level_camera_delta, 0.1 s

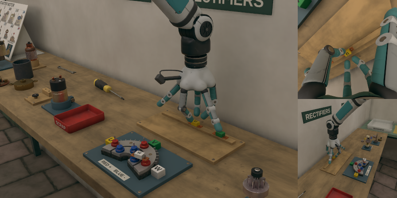R 110 438 875, 0 100 0, 76 0 65, 27, tips 0 -21 146, 112 -36 130, 13 17 147, -13 17 147, -111 -36 131. Camera 1309, -2 40 92, 100 5 0

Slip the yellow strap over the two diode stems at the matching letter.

R500512500500500500499t500499500i502499498m500500500r500500500l497499497
